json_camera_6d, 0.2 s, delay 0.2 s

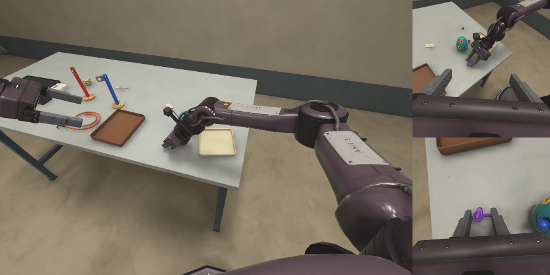R -160 17 737, -58 31 75, 44 -66 61, 35. L -332 -70 449, 73 16 66, 47 58 -66, 110. Camera 1383, 0 -68 -74
{"right": {"position": [-0.160, 0.017, 0.737], "rotation": [-0.692, -0.679, -0.244, 0.436, -0.663, 0.609], "gripper": 0.035}, "left": {"position": [-0.332, -0.070, 0.449], "rotation": [0.490, -0.798, -0.351, 0.473, 0.582, -0.661], "gripper": 0.110}}

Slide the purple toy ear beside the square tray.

{"right": {"position": [-0.125, 0.026, 0.728], "rotation": [-0.761, -0.518, -0.391, 0.153, -0.729, 0.667], "gripper": 0.026}, "left": {"position": [-0.332, -0.071, 0.449], "rotation": [0.491, -0.797, -0.351, 0.474, 0.583, -0.660], "gripper": 0.110}}
